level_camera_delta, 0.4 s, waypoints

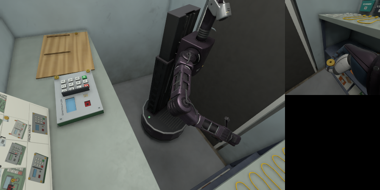R 574 739 338, 31 79 52, 86 0 -52, 10, tips 13 24 104, 13 56 105, 6 37 54, -9 36 48, -18 35 44. Base. Camera 1501, 5 77 64, 100 -7 0

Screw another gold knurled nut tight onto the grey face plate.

R500396500500500500490t501508498i501492498m500500501r500500500l500500500 B500500500
